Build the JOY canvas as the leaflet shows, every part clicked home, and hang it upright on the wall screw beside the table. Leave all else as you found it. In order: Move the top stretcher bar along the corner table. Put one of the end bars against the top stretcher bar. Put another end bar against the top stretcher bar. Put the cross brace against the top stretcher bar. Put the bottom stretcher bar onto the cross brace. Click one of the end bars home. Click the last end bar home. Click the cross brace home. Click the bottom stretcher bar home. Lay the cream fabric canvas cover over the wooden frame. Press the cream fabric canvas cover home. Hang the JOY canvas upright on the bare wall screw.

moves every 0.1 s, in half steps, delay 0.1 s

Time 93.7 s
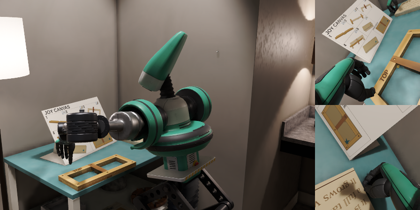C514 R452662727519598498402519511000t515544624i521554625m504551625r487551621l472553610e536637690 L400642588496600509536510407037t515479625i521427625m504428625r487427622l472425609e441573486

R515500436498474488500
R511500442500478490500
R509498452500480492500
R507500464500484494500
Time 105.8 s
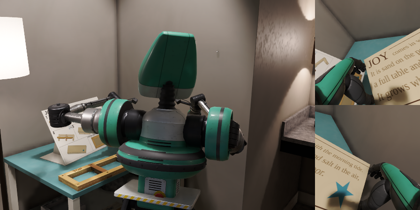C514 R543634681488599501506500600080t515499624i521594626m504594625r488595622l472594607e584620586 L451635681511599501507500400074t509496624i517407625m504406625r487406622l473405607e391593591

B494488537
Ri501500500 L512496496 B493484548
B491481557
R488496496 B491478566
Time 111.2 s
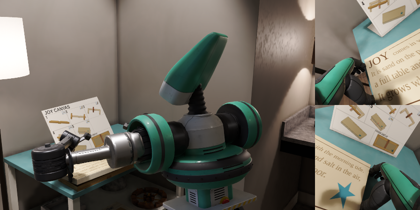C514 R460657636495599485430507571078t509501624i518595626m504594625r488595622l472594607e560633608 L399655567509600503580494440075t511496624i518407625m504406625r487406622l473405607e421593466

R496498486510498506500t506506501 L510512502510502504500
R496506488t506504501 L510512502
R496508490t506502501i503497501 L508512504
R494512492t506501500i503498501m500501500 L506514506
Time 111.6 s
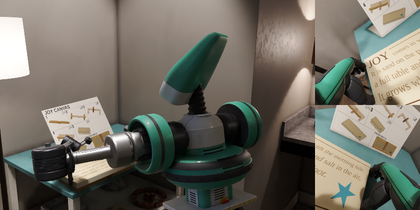C514 R460657635492599491430501571076t509503625i518595625m504593625r488595622l472594607e562634607 L400657566506599509580500440075t511496624i518407625m504406625r487406622l473405607e422592463

R494514492t506500500 L506514508
R494514492t506500500 L506512508
R496510492t506499501i503498500 L508510508
hold
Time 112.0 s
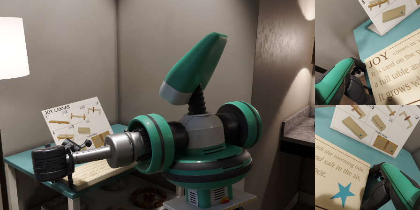C514 R460660635492599491430500571078t509502624i518595625m504594625r488595622l472594607e563635607 L399660566507599509580500440075t510497624i518407625m504406625r487406622l473405607e422593464

Ri503499500
Rt506500500
Rt506502500i503498501
R498498496i502498501 L504498502i502499500
R506498504t506499501i502499501m500501500r500501500l500502499 L496498494t505504500i502498500m500499500r500499500
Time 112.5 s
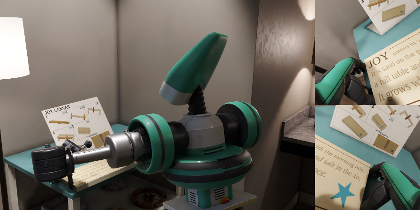C514 R460661635492599491430500572078t509502624i518595625m504594625r488595622l472594607e563635606 L399661567506599509580500440075t511497624i518407625m504406625r487406622l473405607e422593464

R512498512t505497501i502501500m500502500r500502500l500503499 L490498486t504505500i502497500m500498500r500498500l499498499
R516496516t504496500i502502500m500503500 L486498482t503505500i502497500l499497499
R514490516m500502500 L486490484t501503500
R510474510e506486512 L492474490
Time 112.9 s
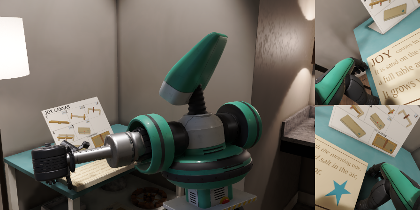C514 R462660638491599491429500571083t515498625i521596626m504596625r488596622l472597606e565635607 L397661564507599509579500439083t515502624i521404625m504404625r487404622l472404607e423592462

R500466500 L500464500
R488468486 L512468514
R478482472 L524484526
R469496468 L529498534
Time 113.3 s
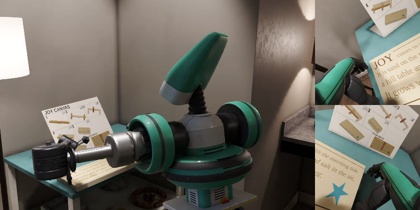C514 R462655637491599491429500571084t515498624i521597626m504596625r488597622l472597606e564633609 L398655564507599509579500439084t515503624i521404625m504404625r487404622l472403606e423590461

R472508470 L527506532
R484514482 L516514518
R496516492 L508516506
R500518496 L504518500
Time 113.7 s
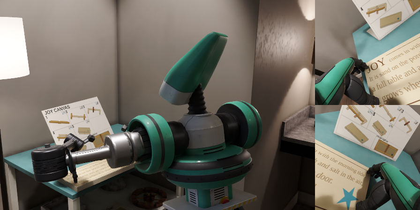C514 R457655632491599491430500571084t515497624i521597626m504596625r488597622l472597606e560633607 L402656570506599509579501439083t515503624i521404625m503404625r487404622l472403606e421594466

R500520498 L502520500
R498522500 L500524500
R500524500m501498501 L500524500498502496500m501500501
hold
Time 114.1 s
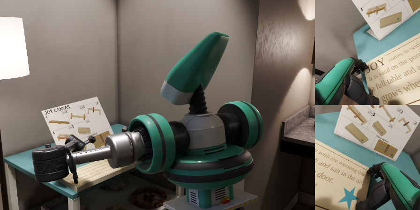C514 R457656632490599492430498571085t515497624i521597626m503597624r488597622l472597606e560634606 L403657570505599510579502439084t515503624i521404625m503404624r487404622l472403606e421594466

L502524500
Rm501497502 Lm502500502
hold
R498520500t499498500i500502500m501499502r500502500l500502499 L502520500t499502500i500498500m502498502r500497500l500499499
R498512500 L502512500
R500502502t499497500m501500502 L500502500i500498500m502498502
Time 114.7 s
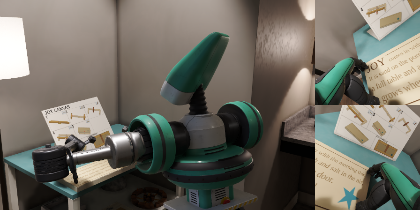C514 R457656632490599493430498571085t515497624i521597626m504598625r488597622l472597606e560634606 L403657570505599510579502439084t516503624i521404625m504403625r487404622l472403606e421594466

R502490506t500499500 L496490498m502498502
R510480514 L490480490
R522474526 L478474474m500499500
R533476531m500501499 L471476464m499501499
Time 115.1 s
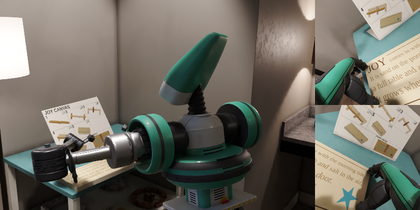C514 R458654633491599491430500571088t515495624i521599626m505598627r487598622l472599605e560633607 L402655569507599509579500439089t515505624i521401625m506401627r487401622l473405607e422593465

R528482530 L473482468
R520490522m499501499 L482490478m499501499
L490496490
hold
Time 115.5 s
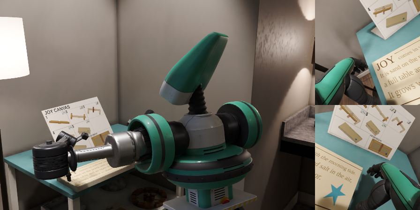C514 R463650638491599491429500571089t515495624i521599626m504598626r487598622l472599605e564632609 L397651563507599509579500438089t515505624i521401625m505402626r487401622l473405607e424589459

R500500500
hold
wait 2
Re500502500 Le500508500
hold
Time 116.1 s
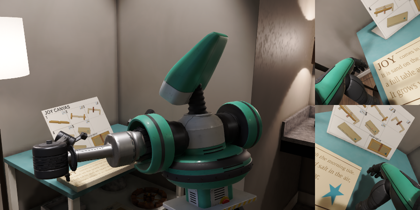C514 R463650639491599491429500571089t515495624i521599626m504599626r487598622l472599605e564632610 L396651563507599509579500438088t515505624i521401625m504402625r487401622l473405607e424588459

hold
hold
L500500500e502504500
Re502496504 Le500512500
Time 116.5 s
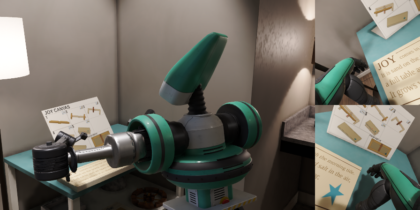C514 R463650639491599491429500571089t515495624i521599626m504599626r487598622l472599605e564632610 L396651563507599509579500438088t515505624i521401625m504402625r487401622l473405607e424589459

hold
hold
hold
Le502504500
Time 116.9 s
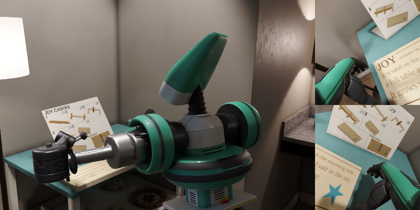C514 R463650639491599491429500571089t515495624i521599626m504599626r487598622l472599605e564631610 L396651563507599509579500438088t515505624i521401625m504402625r487401622l473405607e425591459

hold
Le502504500
Le502500500
Le502502502
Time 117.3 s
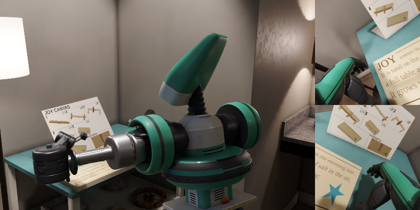C514 R463650639491599491429500571089t515495624i521599626m504599626r487598622l472599605e564632610 L396651563507599509579500439088t515505624i521401625m504402625r487401622l473405607e425591459

Le502502502
Le502502502
Le502502500
Le502502500
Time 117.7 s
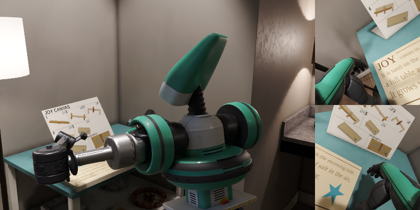C514 R463650639491599491429500571089t515495624i521599626m504599626r487598622l472599605e564632610 L396651563507599509579500439088t515505624i521401625m504402625r487401622l473405607e425592459

Le502502500
Le502502500
hold
hold
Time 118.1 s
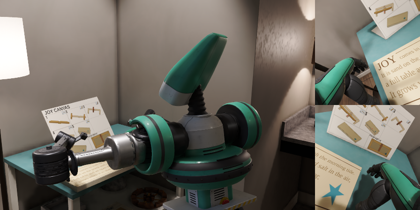C514 R463650639491599491429500571089t515495624i521599626m504599626r487598622l472599605e564632610 L396651563507599509579500439088t515505624i521401625m504402625r487401622l473405607e425592459

R500524500 L500524500
R500548498500498500500 L500548500
R500556498 L502554502500498498500
R498544496 L504542504
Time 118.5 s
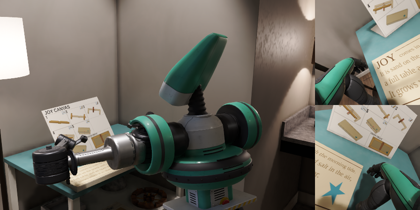C514 R463653639491599491429500571089t515495624i521599626m504599626r487598622l472599605e565634609 L396654563507599509579500438088t515505624i521401625m504402625r487401622l473405607e424592460

R494528492 L508526508
R490512488 L510514510
R488502486 L512504512
R488502484 L512500514
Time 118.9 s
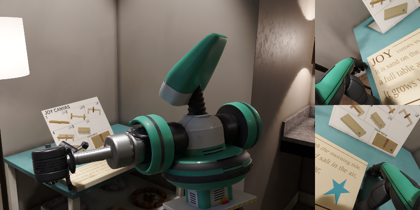C514 R462661638491599491429500570089t515495624i521599626m504599626r487598622l472599605e565636608 L397662564508599509579499439088t515505624i521401625m504402625r487401622l473405607e423593462

R486500484 L514498516
R486500482 L516500516t501500500
R488500484 L514500514
R490500486t506500501 Lt506500501
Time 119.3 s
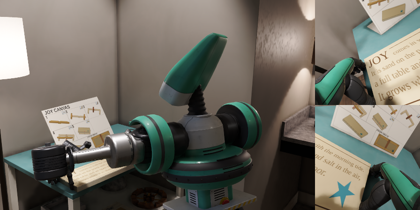C514 R460662635492599491429500571089t510495624i519599625m504599626r487598622l472599605e563636607 L400662566508599509580499440088t510505624i518401625m504402625r487401622l473405607e422592464

Rt509500501i503499500 Lt509500501
Rt510500501 Lt511500501
R492496488t512500501i504499500 L508496508t512500501i504501501
R492478490t513500501 L510478508t513500501
R496456490t514500501i505499501 L512456512t514500501i505501501
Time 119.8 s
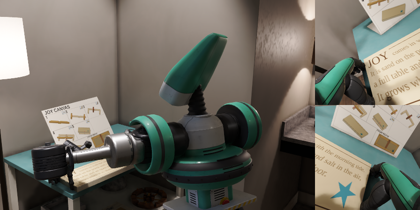C514 R460661635492599491430500571088t509495624i517598625m504599626r487598622l472599605e563636607 L400662567508599509580499440088t509505624i517401625m504402625r487401622l473405607e422592465

R514434494500502502500t515500500i505499501 L524434524502506500500t515500500i505502500
R538428497500506502500t515500500i506499501 L539430537502510500500t512500501i506501501
R564442505500512502500t511500501i505498501 L557442553502516500500t507495502i504503501m500501500
R582462509498514502500t506505502i503496501m500498500e564502513 L571462565500518500500t506491502i503505501m500502500
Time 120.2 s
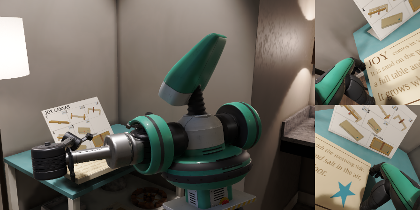C514 R463653636492599492431500572088t510496624i518599625m504599626r487598622l472599605e565634609 L401654569508599509579499439088t510504624i518401625m504402625r487401622l473405607e422591465

R592476511498516502500t505507502i503495501 L577474573500520500500t506490502i503506501m500503500
R594480513498516500500t506509502i503494501m500497500 L577476575502520500500t507489502i503508502e479478568
R594480513498516500500t507509502 L577478573502520500500t507492501i504507502
R590480511498514500500t507507501 L577478571502520500500t507496501i504506502m500499500
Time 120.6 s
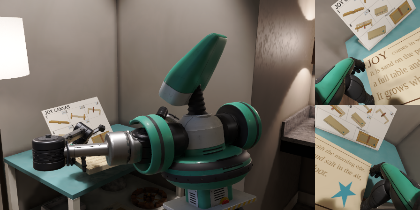C514 R484646641490599493441500581085t508498625i517599625m504597626r487598622l472599605e580635611 L414647582508599508571499429083t508500625i517400625m504404625r487401622l473405607e418589476

R582480509500512500500t507505501i504494501 L573482565502520498500t507499501i504505501
R570484507500510500500t507502501i504495501m500501500 L565482557502518498500t508500501
R552486503500508500500t508501501i504496501 L555486545500514500500t508501501i504504501m500499500
R536488499500506500500t508500501m500502500 L543488535500512500500t508501500i505503501
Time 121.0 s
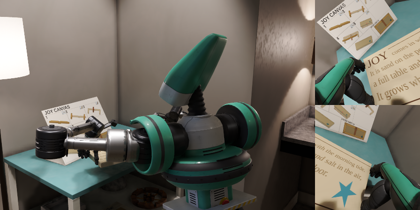C514 R502643645490599494450500587084t507499624i517599624m504596626r487598622l472599605e594635610 L427644594509599507562499422084t507501625i516400625m504404625r487401622l473404607e416585489

R518492496t508500501i504497501 L530492524t508501500m500499500
Rt508500501i504498501
Rt508500501 Lt508502501m500499500
hold
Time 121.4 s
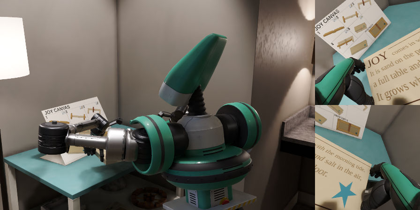C514 R508642646490599494454500589086t507498624i516599625m503597626r487598622l472599605e598635610 L431643599509599506559499420085t507501624i516400625m504403625r487401622l473404607e415585494

Rt508501501 Li505502501
Rt508502501i505497501 Le500514504
Rt508503501 Lt508499501i505503501e498530500
Rt508502501 Lt508497501i505504501e498540500
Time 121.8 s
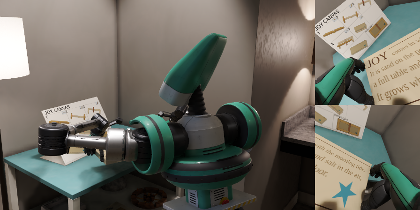C514 R508642646490599494454500589085t507498624i516600625m503597626r487598622l472599605e598634610 L431642599509599506559499419086t507502624i516400625m504403625r487401622l472404607e415586494

Rt508501501 Lt508496501m500501500e498546500
Rt508500501 L512494506502504500500t508497501e502546504
Lt508499501e502542502
Rt508499501i505498501 Lt508501501i504503501m501499500e504544504
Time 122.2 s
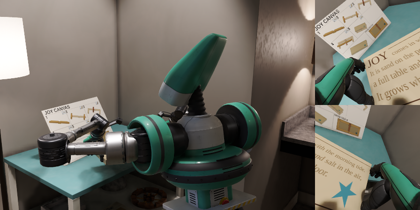C514 R508642646490599494454500589086t507498624i516600625m503597626r487598622l472599605e598634610 L431643599509599506559499419084t507501624i516400625m503403625r487401622l472404607e415594494

Le506548506
Rt508500501 Lt508501501i505502501e508550506
Rt508504501i504496501m501500500 Lt508501500m500499500e510550508
Rt508506501i504495501m501499500 Le512554510
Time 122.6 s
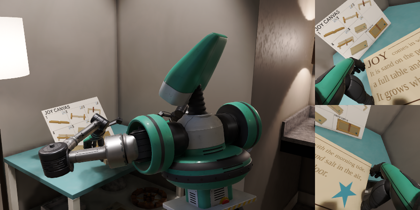C514 R508642646490599495454500589086t507498624i516600625m503597626r487598622l472599605e598634609 L431642599509599506559500419085t507502624i516400625m504403625r487401622l472404606e416603494

Lt508499501i505503501e514556512
Rt508503501 Lt508500501e518560514
Rt508501501i504496501 Le522564516
Rt508500501i505497501m500501500 Lt508501501i505502501e522556516
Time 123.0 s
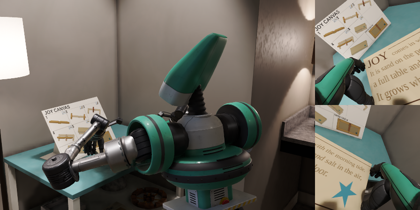C514 R508642646490599494454500589084t507499624i516599624m504597626r487598622l472599605e598634610 L431642599509599506559500420085t507502624i516401625m504402626r487401622l472404606e419614495

Rt508499501
hold
Rt508499501i505498501 Lt508500501i505503501
Lt508497501i505504501m500501500
Lt508496501
B500501495
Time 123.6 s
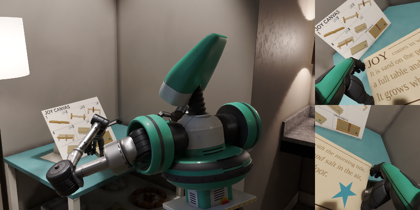C514 R508642646490599495454500589086t507497624i516600625m504597626r487598622l472599605e598634610 L431643599509599506559500420085t507501624i516401625m504403625r487401622l472403606e422621497

Rt508501501i505497501 Lt508498501 B500504482
Rt508502501 Lt508500501i505503501 B499508465
Lt508501501m500499500 B499511449
B499514439
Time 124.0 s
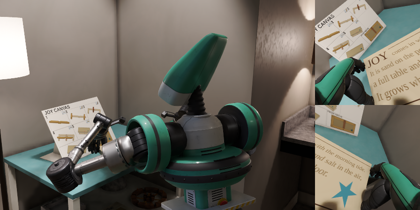C514 R516642647490599495460500592085t507498624i516600625m504597626r487598622l472599605e602634606 L435643605510599506554500416085t507501624i516401625m504403625r487401622l472403606e420621502

Rt508500501 Lt508501501i505502501 B499515435
B499513439
Rt508499501 B500511450
Lt508498501i505504501m501501500 B500507466
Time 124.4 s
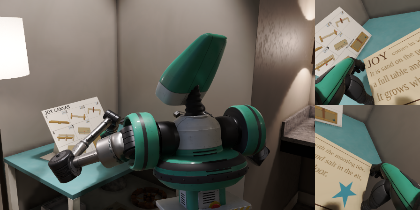C514 R535642647489599497477500597086t507498624i516600625m504597626r487598622l472599605e613634591 L449643619510599504538500408086t507502624i516401625m503402625r487401622l472403606e416621520

Rt508501501 Lt508496501i505505501
Rt508503501i505496501 Lt508495501 B500501496
Rt508504501m500499500 Lt508497501 B500501499
Lt508499501i505503501 B500501497
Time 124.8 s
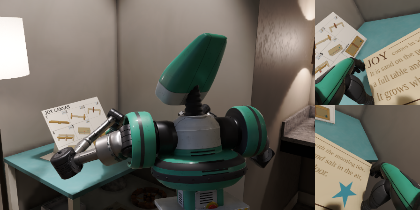C514 R540642646489599498481500598085t507498624i516600624m504597626r487598622l472599605e616634586 L453642623510599503534500406084t507501624i516401624m504403625r487401622l472403606e415621527

Rt508501501 Lt508500501 B499501497
Rt508500501i505497502 Lt508501501i505502501m500499500 B499501496
Rt508499501m500501500 B500501495
Ri505497501 Lt508501501 B500501493
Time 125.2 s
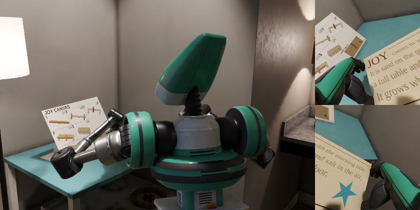C514 R541642646489599498482500598085t507498624i516600625m504597626r487598622l472599605e617634585 L453643623511599503533500406085t507502624i516401625m504403625r487401622l472403606e415621528

Lt508501500 B500502492
Rt508504501i505495501m501499500 B500502491
Rt508505501 Lt508500501 B500502490
Rt508504501 B500502489
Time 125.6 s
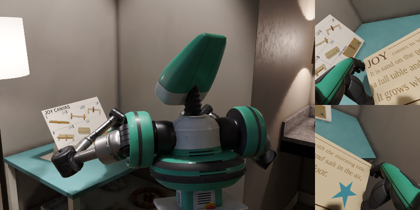C514 R544642646489599498484500599085t507498624i516599625m504597626r487598622l472599605e618634583 L456643625511599503531500405085t507502624i516401625m504403625r487401622l472403606e415621530

Rt508502501i504496501 Lt508501501 B500503488
Rt508500501i505497501m500501500 B500503487
B499503487
Rt508499501i505498501 B499503486
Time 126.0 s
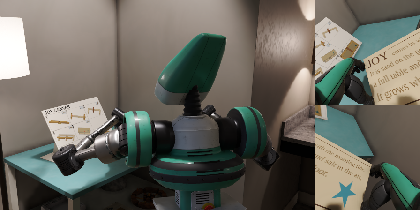C514 R548642645489599498488500599085t507498624i516599625m504597626r487598622l472599605e619634580 L459643628511599503528499404086t507502624i516401625m504403625r487401622l472403606e415621534

B500503485
B500503484
B500504484
B499504483
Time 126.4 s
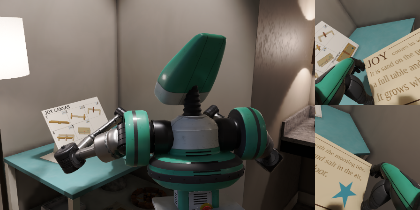C514 R553642644489599499492500600086t507498624i516600625m504597626r487598622l472599605e621634576 L463643630511599502523499403086t507502624i516401625m504403625r487401622l472403606e415621539

Rt508500501 B500504483
B499504482
Rt508501501 B500504482
Rt508502501i505497501 B499504481
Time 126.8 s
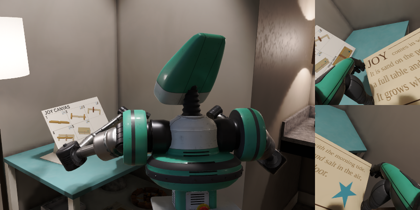C514 R558642642489599499497500600086t507498624i516600625m504597626r487598622l472599605e623634571 L468643633511599502519500402086t507502624i516401625m504403625r487401622l472403606e415621544

B500504481
B499504481
B500504481
Rt508500501 B500504481
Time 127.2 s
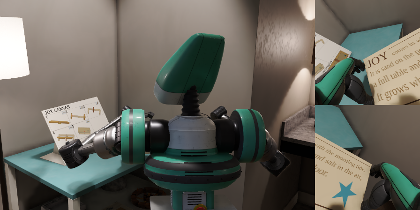C514 R564642640489599500502500600085t507498624i516600625m504597626r487598622l472599605e625634565 L473643636511599501513500401086t507502624i516401625m504403625r487401622l472403606e416621550

Lt508501500 B500505481
Rt508499501 B499505481
B499504481
Rt508501501 B500504481
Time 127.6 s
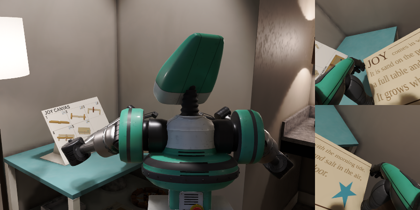C514 R569642638489599501507500600086t507498624i516599625m504597626r487598622l472599605e626634560 L478643639511599500508500400085t507502624i516401625m504403625r487401622l472403606e417621556

Rt508503501i505496501m500499500 Lt508502501 B500504482
Rt508505501 L512498498500504498500 B500504482
Rt508504501 Li505501501 B499504482
Rt508502501 B499504482
